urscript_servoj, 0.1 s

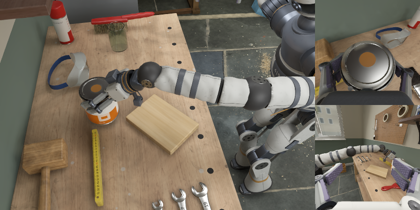R joints 148 87 86 136 -36 -29 155, 320 -115 276, 39 92 -7, 92 -39 2, 120. L joints 121 10 77 34 -72 -40 -4, 745 81 107, 74 -35 -58, -44 -90 0, 105. Torso joints 401. Camera 613 682 738, -6 -64 -77, -99 14 -3
servoj([2.5832, 1.5221, 1.4985, 2.3744, -0.6232, -0.5061, 2.7087]) # right
rq_move(0) # right
servoj([2.1131, 0.1783, 1.3520, 0.6021, -1.2511, -0.6976, -0.0619]) # left
rq_move(31) # left
set_torso([0.401])

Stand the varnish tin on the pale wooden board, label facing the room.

servoj([2.5793, 1.5243, 1.4948, 2.3768, -0.6236, -0.5042, 2.7056]) # right
servoj([2.1769, 0.2823, 1.3514, 0.8006, -1.3383, -0.7106, 0.0751]) # left
rq_move(74) # left
set_torso([0.402])
